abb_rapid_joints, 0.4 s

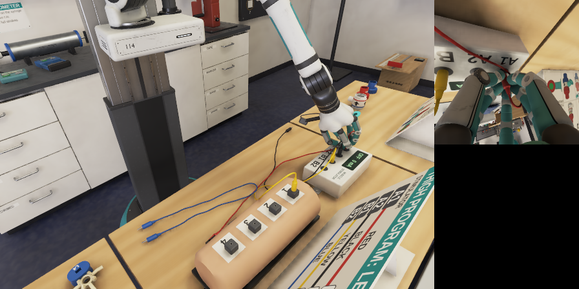R joints -33 69 77 73 13 -101, 635 442 85, 28 45 -85, 35 78 52, 11, tips 0 -19 149, 13 -2 147, 6 9 148, -7 9 148, -12 -3 147. Torso joints 861. Base. Camera 1012 -244 581, -71 40 -58, 52 85 -6
MoveAbsJ [-33.2,69.5,76.9,73.2,13.2,-100.9], vmax, fine, tool0;
g_MoveTo 11.5;
Set_thumb [0.0,-18.7,149.1];
Set_index [12.6,-2.4,146.6];
Set_middle [6.2,9.2,147.9];
Set_ring [-6.8,9.1,147.5];
Set_little [-11.6,-3.0,146.9];
Set_torso [861.1];
Set_base [0.0,0.0,0.0];

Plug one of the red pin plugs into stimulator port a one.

MoveAbsJ [-33.2,69.8,76.8,73.8,13.2,-101.5], vmax, fine, tool0;
g_MoveTo 30.0;
Set_thumb [0.0,-30.2,146.0];
Set_index [20.6,-5.4,146.6];
Set_middle [11.2,16.2,147.9];
Set_ring [-11.8,16.1,147.5];
Set_little [-19.6,-6.0,146.9];
Set_base [-0.1,-0.1,0.0];
